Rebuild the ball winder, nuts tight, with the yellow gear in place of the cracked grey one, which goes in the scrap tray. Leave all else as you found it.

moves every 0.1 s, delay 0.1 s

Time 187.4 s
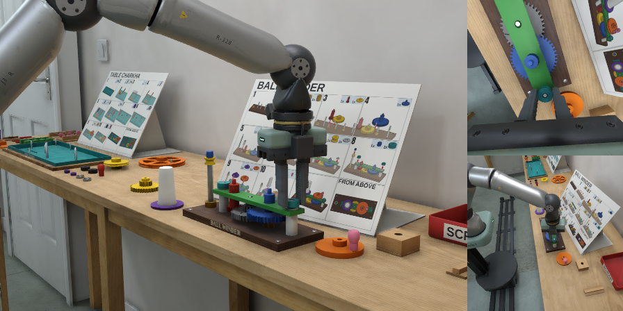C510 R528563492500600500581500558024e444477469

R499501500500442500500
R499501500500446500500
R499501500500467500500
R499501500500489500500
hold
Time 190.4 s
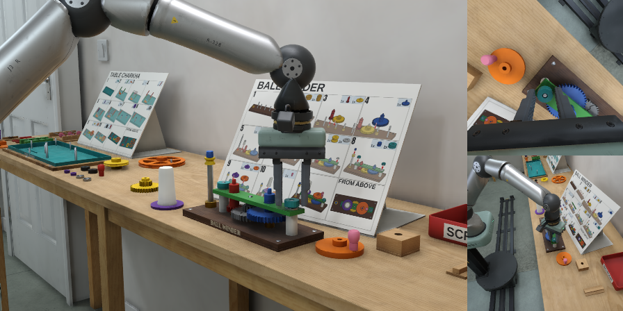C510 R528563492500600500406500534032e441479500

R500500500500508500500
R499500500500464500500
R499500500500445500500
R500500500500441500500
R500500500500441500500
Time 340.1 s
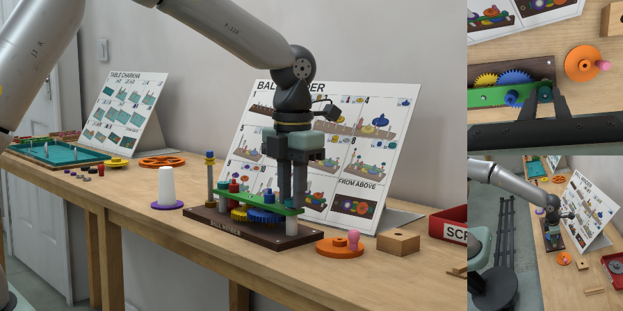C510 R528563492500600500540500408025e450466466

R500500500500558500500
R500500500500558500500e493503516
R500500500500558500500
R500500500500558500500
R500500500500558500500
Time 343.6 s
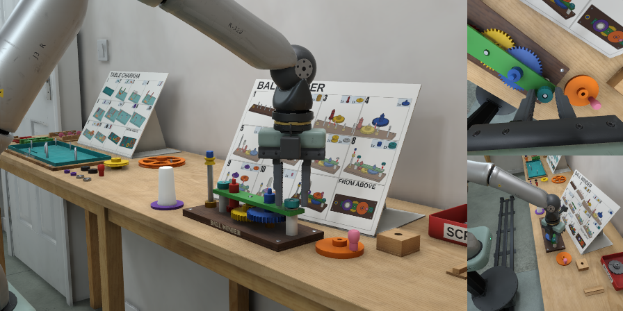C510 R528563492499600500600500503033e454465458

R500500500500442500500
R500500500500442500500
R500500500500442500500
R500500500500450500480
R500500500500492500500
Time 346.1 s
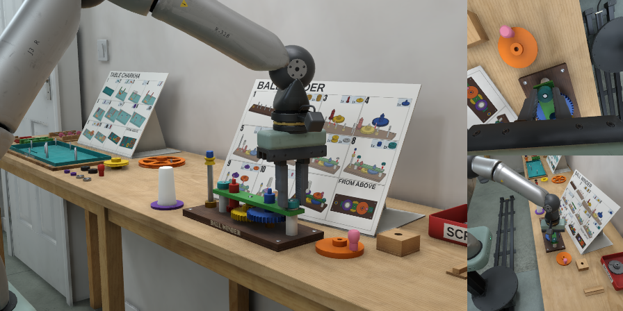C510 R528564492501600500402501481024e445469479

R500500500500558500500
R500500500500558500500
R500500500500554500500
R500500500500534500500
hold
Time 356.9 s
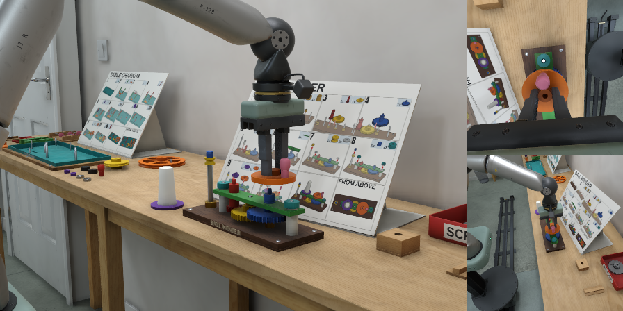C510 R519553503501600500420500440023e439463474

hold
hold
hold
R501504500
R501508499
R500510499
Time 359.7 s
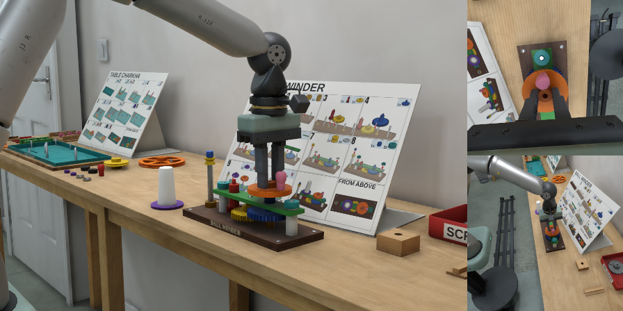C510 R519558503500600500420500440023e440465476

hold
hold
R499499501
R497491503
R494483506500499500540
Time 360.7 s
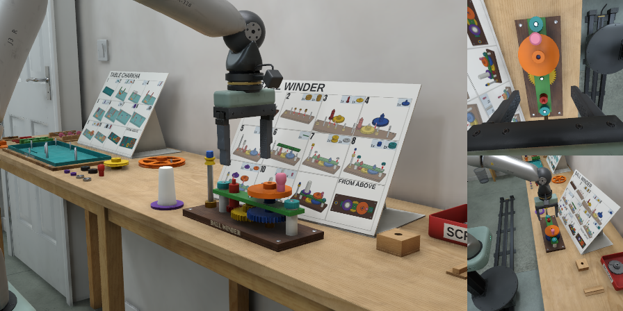C510 R505547517501600500422501438086e430460474

R465491535500498501500
R465493535500498501500
R464494535500498500500
R463496534500498500500
R464499535500498500500
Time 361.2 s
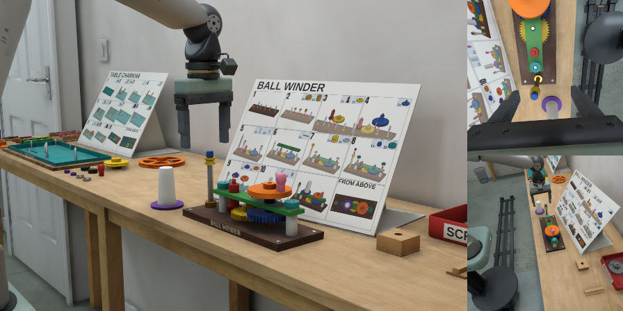C510 R485543537500600500424500435086e422459476

R464503535500498500500
R465509534500498500500
R471517528
R478523522500499501500
R487524513
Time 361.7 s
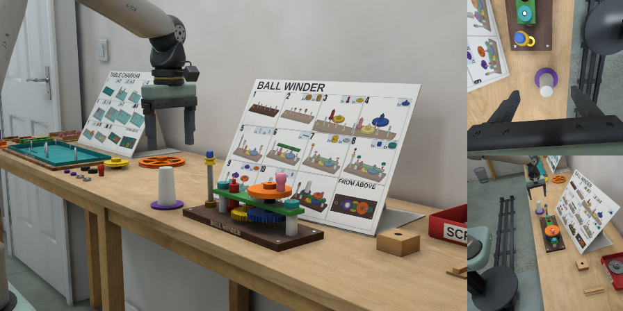C510 R468550553500600500426500433086e418463484

R494520506501499500500
R499511501
R500504500
hold
hold
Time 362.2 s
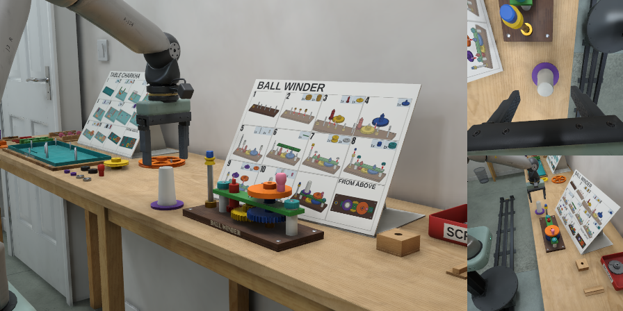C510 R466555555500600500427500432086e418464486

R500505500
R500512500
R500524500
R500533500
R500539500
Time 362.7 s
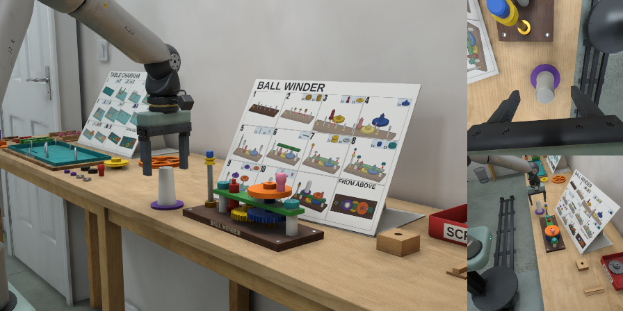C510 R467565555500600500427500432086e419466489

R500538500e501512516
R500530500
R499521500
R500510499
R500504500
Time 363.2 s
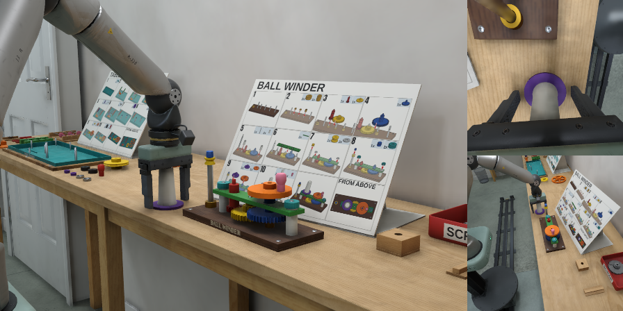C510 R467580555500600500427500432086e420471495

hold
hold
R500500500500500500460
R500500500500500500460
R500500500500500500460
R500500500500500500490
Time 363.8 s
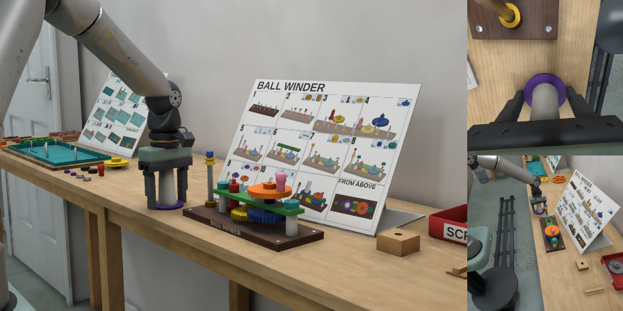C510 R467580555500600500427501432070e420471495

R500500500500500500490
R500500500500500500490
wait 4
R500490499
R500478497
R500467490
R501462481
R503463471
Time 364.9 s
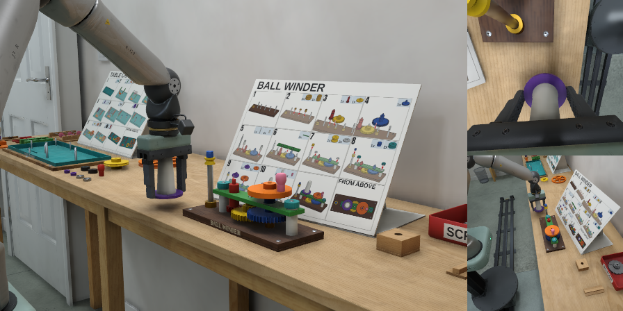C510 R467566550500600501427501432070e418464487

R505469464
R511476460
R518481459
R527486463
R535490469
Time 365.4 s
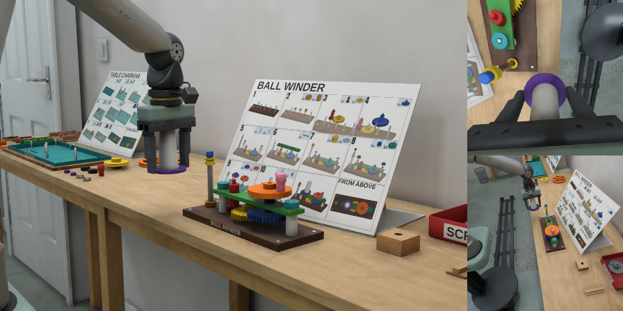C510 R473554531500600501427501432070e418456470

R542494479
R545496488
R546500496
R542504501
R530509503
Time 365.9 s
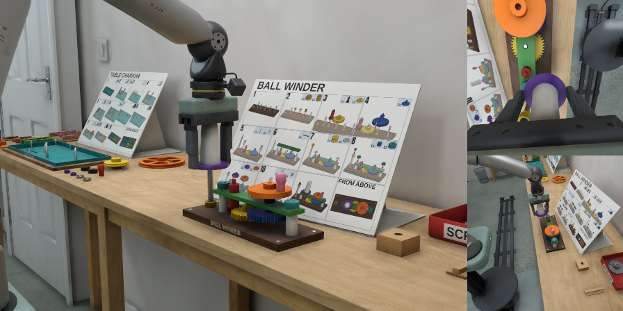C510 R496552523500600500427500432070e428461476

R517511503
R507507502
hold
R500499500
hold
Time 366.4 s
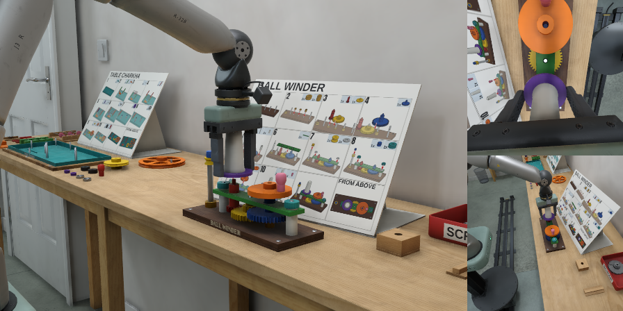C510 R503556524500600500427501432070e432463479

R500501500
R500504500
R500508500
R500510500
R499509500
hold
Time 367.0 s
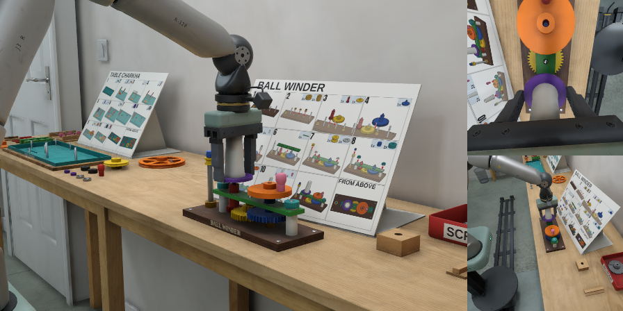C510 R503560524500600500427500432070e432464480

R500501500
hold
hold
R500504500
R500508500
R500510499
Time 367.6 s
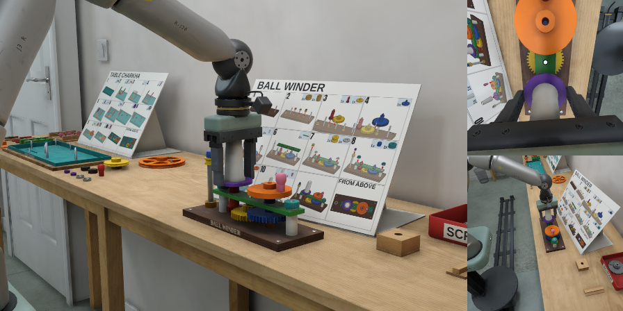C510 R503560524500600501427501432070e433464481

R500512500
R500508500
R500501500
R500496500
R500490500
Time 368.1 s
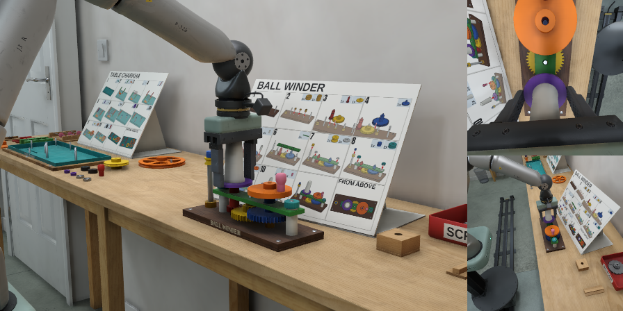C510 R503561524500600500427500432070e433464480

R500486500
R500487500
R500492500
hold
hold
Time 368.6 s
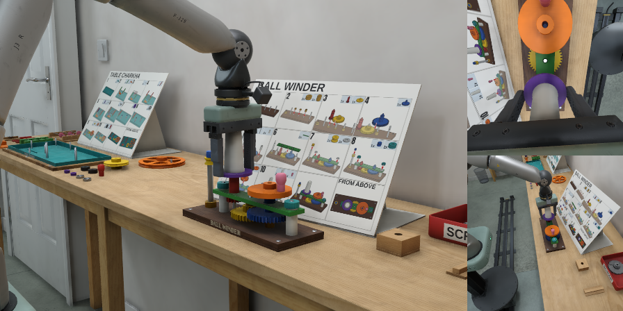C510 R503556524500600500427500432070e432463479

R500503500
R500508500
R500512500
R500511500
R500507500
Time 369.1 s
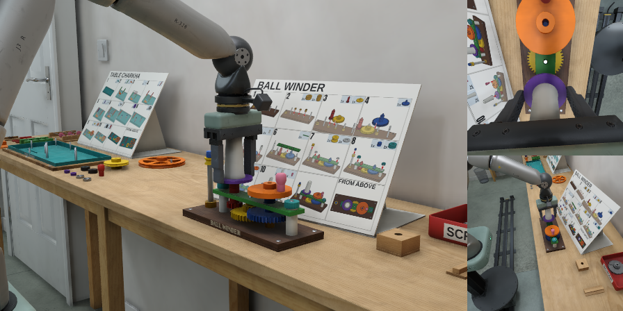C510 R503560524500600500427500432070e433464480

R500503500500500500516
hold
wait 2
R500499500
R500491500
R500481499500500500514
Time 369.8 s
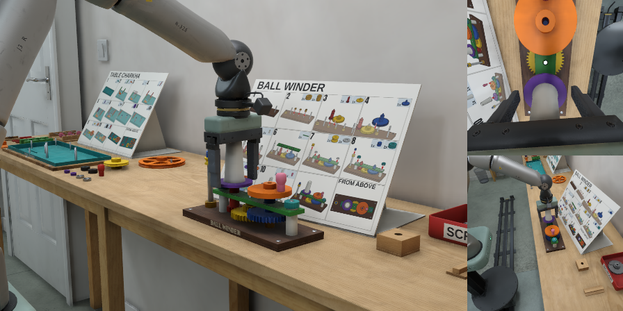C510 R503559524500600500427500432086e432464480

R499469499
R497462498
R495460496
R493463493
R490473490
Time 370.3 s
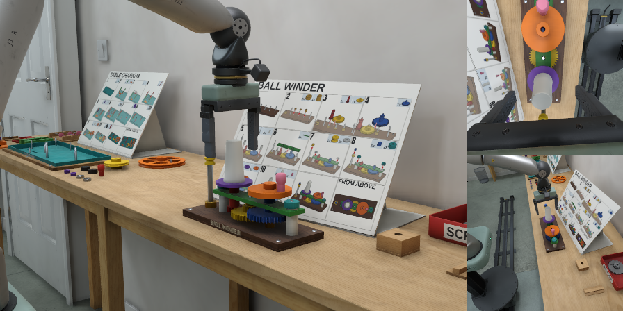C510 R502541522500600501427501432100e428459473

R487483488
R488490490
R491494492
R495498496
hold
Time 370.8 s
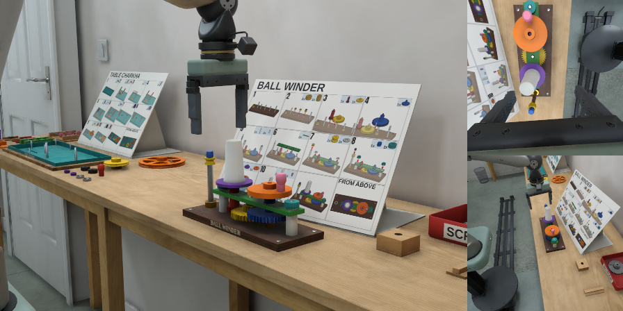C510 R496534517500600501427501432100e423456466

R500500500
hold
hold
hold
hold
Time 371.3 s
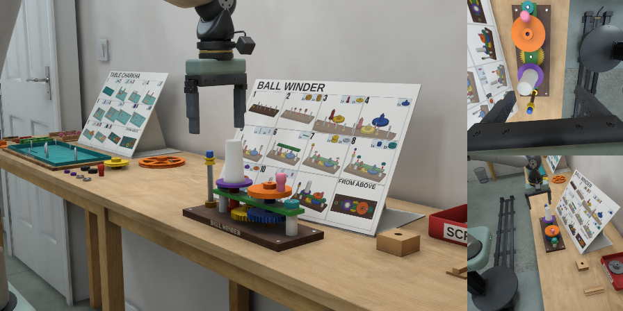C510 R496534517500600500427500432100e423456466

hold
hold
hold
hold
hold
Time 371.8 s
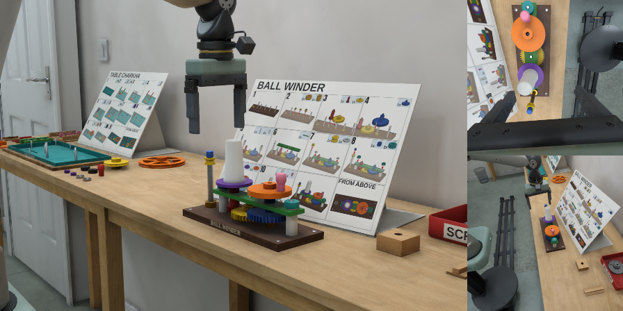C510 R496534517500600500427500432100e423456466

done
